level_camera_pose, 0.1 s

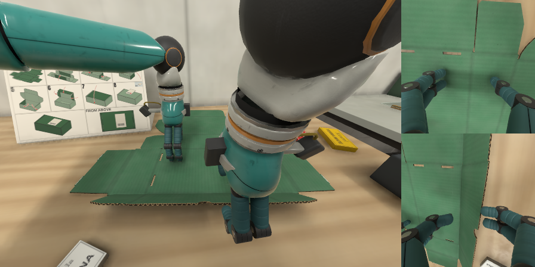R 46 207 139, -4 97 22, 14 22 -96, 46, tips 0 -33 130, 12 28 130, -12 32 131. L -69 252 320, 0 100 0, -1 0 100, 81, tips 0 50 145, 12 -48 146, -12 -48 146. Base. Head 0 33. Camera 270, 0 54 84, 100 0 0
R511552285496597522514522404046t500500500i500500500m500500500 L483563330500600500499500600081t500500500i500500500m500500500 B500500500 E500500

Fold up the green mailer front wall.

R511550286496597522514522403042i500493497 L482567329500600499499501600083t500502500i500499501m500502501
